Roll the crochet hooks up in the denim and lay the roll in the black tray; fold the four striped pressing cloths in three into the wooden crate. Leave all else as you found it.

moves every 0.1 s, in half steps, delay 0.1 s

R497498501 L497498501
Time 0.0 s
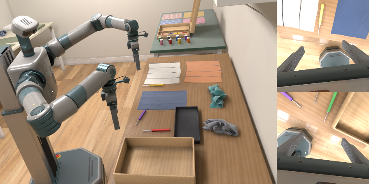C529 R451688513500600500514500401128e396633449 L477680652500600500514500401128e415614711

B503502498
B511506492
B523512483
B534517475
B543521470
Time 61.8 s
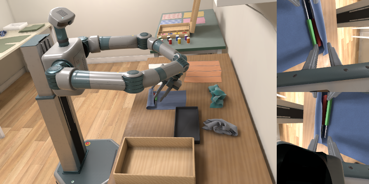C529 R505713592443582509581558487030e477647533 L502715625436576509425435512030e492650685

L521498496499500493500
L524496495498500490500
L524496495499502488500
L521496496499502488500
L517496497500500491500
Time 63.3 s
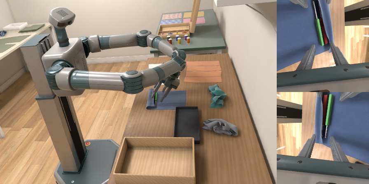C529 R502713592451587507586549487056e475644527 L507714624452587508414451513060e492643689

R474488504494500464509e481460454 L473484501493500466510
R474490504496500465500 L473486501493500466500
R476494505497500468500 L474490499492500468504
R481498503495500472500 L478494501493498471500
R484502502494500473506 L480500500494498473503e493478530
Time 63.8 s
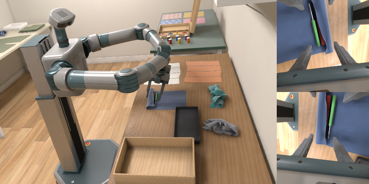C529 R498711593475597504596525485065e471636518 L502711624476597504404475515074e490636701

R486504502496500474500 L480504500494500475500
R486508502496500474500 L480510500495500476503
R487512501496500474500 L480512500495500476500
R488516501496500479505 L485514500496500479503
R491518500497500483500 L487516499497500483500
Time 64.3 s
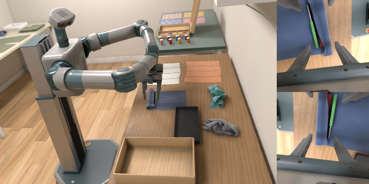C529 R495713593493600501599507485076e469634515 L499713624493600501401493515083e489633706

R493518501499500488500 L489518500499500488500
R496520500 L494522499499500493500
R496524500 L496524500
R498528499 L498528499
R498528499 L497528501
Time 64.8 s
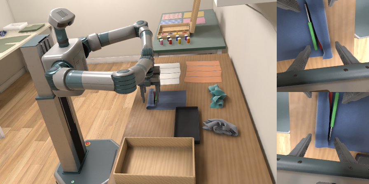C529 R494719593500600500599500485076e469636514 L497719624500600500401500515083e489635707

R497524501e503512503 L497526501
R497518501500500500496 L499518502500500500495
R499510502 L500510500499500502500
R500502500499500502491 L500502500501500503494
R500498500500500504500 L500498500501500507500
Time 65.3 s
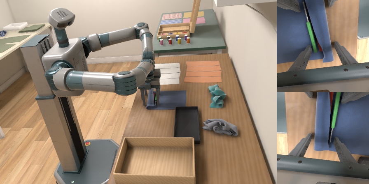C529 R494723593499600500599501485072e469638514 L498723624499600500401499515072e489638707

R500496500501500507490 L500496500502500510494
R500496500502500510500 L500494500501500512500
R500494500503500512496 L501494498501500512494
R499494502503500512500 L503494499502500514500
R499494502503500512495 L504494500502500514495e504500482
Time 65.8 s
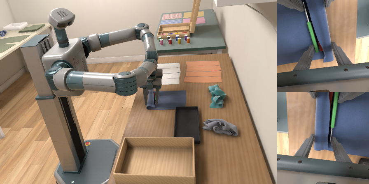C529 R495722593492600502598508485058e469639515 L498722624491600501402490515060e490639705

R497494501501500512500 L504494500502500514500
R500494500501500512496 L503494499502500514494
R500494500501500512500 L500494500502500514500
R500496500501500512495 L500496500501500512494
L502496501501500507500
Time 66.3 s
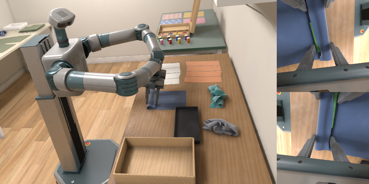C529 R495721593482598503597518485044e470640516 L499722624479598503403479515043e490640703

R498496499500500504500 L500496500502500505500
hold
hold
hold
hold
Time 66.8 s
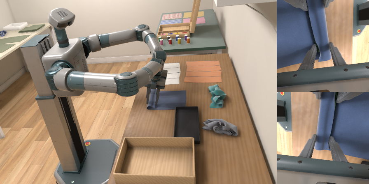C529 R495721593480598503597520485044e470640516 L499721624477597504404477515043e490640701

hold
hold
R499498502
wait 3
R497496501499500497500 L499496502498500495500
R497494501499500493506 L500494500498500490506
R500490500498500486500 L501490503497500483500
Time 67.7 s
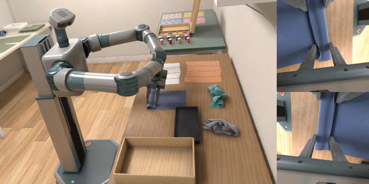C529 R495721593481598503597519485044e470640516 L500721624479598503404478515043e490639702

R502488501497500481500 L502488501496500479500
R503486499496500479500 L502488501495500476500
R502484501496500479505 L504486502495500476506
R504486500497500481500 L505488502496500481500
R504488500498500486500e498484499 L505490502498500486500
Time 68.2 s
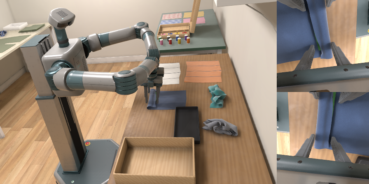C529 R496718593496600501599505485055e469636515 L501719624495600501401495515055e489635706

R509492500e501490503 L508494501500500491500
R512494499e502494505 L513494499500500496500
R516496498 L516496498
R517496497 L518498499
R519496497 L517498501
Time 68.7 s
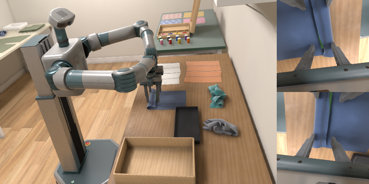C529 R499717593500600500599500485055e469634515 L503718624500600500401500515055e489635707

R519498496 L515498500
R519500497 L515500500
R519500497 L513500499
R514502498 L511502500
R512504497 L509504500
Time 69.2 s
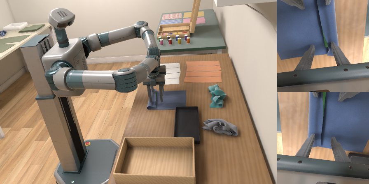C529 R503717592500600500599500485055e470635516 L507718624500600500401500515055e489635706

R510506498 L509506500
R507508499 L507508499
R507510499 L507506499
R507508499 L509504500
R510506498 L512502499
